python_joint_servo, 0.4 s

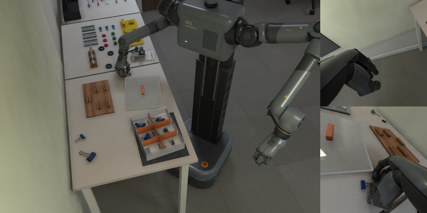R joints -48 20 33 97 81 -58 -57, 114 -520 -2, -5 20 -98, 100 0 -6, 7, tips 17 30 107, 25 62 108, 6 44 75, -13 40 67. L joints 29 117 -60 119 111 -17 -11, 462 470 261, -1 -1 -100, -96 28 1, 15, tips 17 -31 123, 25 -63 125, 6 -63 125, -13 -41 67. Torso joints 782. Base. Camera 1275 521 1383, -56 -37 -74, -53 85 -3
right.servo_j([-0.837, 0.346, 0.584, 1.694, 1.422, -1.005, -1.003])
right.gripper.move(0.007)
right.move_thumb(0.017, 0.030, 0.107)
right.move_index(0.025, 0.062, 0.108)
right.move_middle(0.006, 0.044, 0.075)
right.move_ring(-0.013, 0.040, 0.067)
left.servo_j([0.514, 2.038, -1.052, 2.071, 1.933, -0.305, -0.185])
left.gripper.move(0.015)
left.move_thumb(0.017, -0.031, 0.123)
left.move_index(0.025, -0.063, 0.125)
left.move_middle(0.006, -0.063, 0.125)
left.move_ring(-0.013, -0.041, 0.067)
torso.move(0.782)
base.move(0.000, 0.000, 0.000)

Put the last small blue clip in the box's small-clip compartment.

right.servo_j([-0.831, 0.347, 0.580, 1.682, 1.420, -1.001, -1.008])
right.gripper.move(0.004)
right.move_thumb(0.017, 0.033, 0.108)
right.move_index(0.025, 0.060, 0.109)
left.servo_j([0.512, 2.039, -1.049, 2.075, 1.922, -0.305, -0.174])
